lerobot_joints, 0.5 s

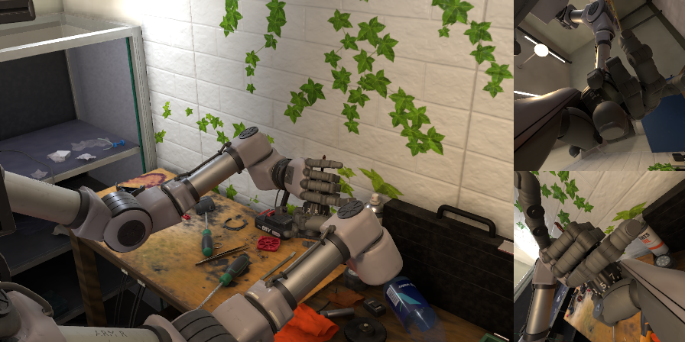R joints 45 -15 64 61 -87 32, 592 112 924, -57 82 -10, 80 52 -29, 0, tips 30 59 104, 26 108 122, 5 32 95, -11 54 122, -40 102 103. L joints 48 5 62 104 -83 -140, 682 44 984, 64 -77 -4, 70 60 -39, 0, tips 27 -67 94, 25 -92 126, 5 -30 83, -10 -24 79, -40 -102 103. Torso joints 328. Base. Camera 98 -654 1462, 44 79 -43, 86 -50 -3
{"right_j1.pos": 45.1, "right_j2.pos": -15.4, "right_j3.pos": 64.4, "right_j4.pos": 61.5, "right_j5.pos": -87.1, "right_j6.pos": 31.7, "right_grip.pos": 0, "right_thumb_x.pos": 29.7, "right_thumb_y.pos": 59.5, "right_thumb_z.pos": 104.2, "right_index_x.pos": 26.2, "right_index_y.pos": 107.8, "right_index_z.pos": 121.7, "right_middle_x.pos": 5.0, "right_middle_y.pos": 32.1, "right_middle_z.pos": 94.7, "right_ring_x.pos": -11.4, "right_ring_y.pos": 54.4, "right_ring_z.pos": 121.8, "right_little_x.pos": -39.8, "right_little_y.pos": 102.2, "right_little_z.pos": 103.1, "left_j1.pos": 47.9, "left_j2.pos": 5.2, "left_j3.pos": 62.4, "left_j4.pos": 103.9, "left_j5.pos": -83.4, "left_j6.pos": -140.2, "left_grip.pos": 0, "left_thumb_x.pos": 26.9, "left_thumb_y.pos": -66.7, "left_thumb_z.pos": 93.6, "left_index_x.pos": 24.6, "left_index_y.pos": -92.1, "left_index_z.pos": 126.3, "left_middle_x.pos": 5.0, "left_middle_y.pos": -29.9, "left_middle_z.pos": 82.9, "left_ring_x.pos": -9.5, "left_ring_y.pos": -23.6, "left_ring_z.pos": 78.8, "left_little_x.pos": -39.7, "left_little_y.pos": -101.8, "left_little_z.pos": 103.1, "t1.pos": 328.4, "forward.pos": 0.0, "left.pos": 0.0, "turn_left.pos": 0.0}

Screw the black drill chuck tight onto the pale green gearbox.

{"right_j1.pos": 45.5, "right_j2.pos": -16.2, "right_j3.pos": 63.1, "right_j4.pos": 62.4, "right_j5.pos": -88.2, "right_j6.pos": 30.3, "right_grip.pos": 0, "right_thumb_x.pos": 28.3, "right_thumb_y.pos": 65.2, "right_thumb_z.pos": 99.5, "right_index_x.pos": 26.1, "right_index_y.pos": 107.8, "right_index_z.pos": 121.7, "right_middle_x.pos": 5.0, "right_middle_y.pos": 28.1, "right_middle_z.pos": 88.2, "right_ring_x.pos": -11.4, "right_ring_y.pos": 54.3, "right_ring_z.pos": 121.8, "right_little_x.pos": -39.7, "right_little_y.pos": 101.7, "right_little_z.pos": 103.7, "left_j1.pos": 50.2, "left_j2.pos": 4.3, "left_j3.pos": 57.5, "left_j4.pos": 105.4, "left_j5.pos": -84.4, "left_j6.pos": -143.3, "left_grip.pos": 0, "left_thumb_x.pos": 29.0, "left_thumb_y.pos": -87.3, "left_thumb_z.pos": 68.4, "left_index_x.pos": 24.9, "left_index_y.pos": -92.6, "left_index_z.pos": 126.0, "left_middle_x.pos": 5.0, "left_middle_y.pos": -25.7, "left_middle_z.pos": 78.2, "left_ring_x.pos": -9.5, "left_ring_y.pos": -20.6, "left_ring_z.pos": 75.1, "left_little_x.pos": -39.4, "left_little_y.pos": -101.9, "left_little_z.pos": 103.0, "t1.pos": 328.6, "forward.pos": 0.0, "left.pos": 0.0, "turn_left.pos": 0.0}
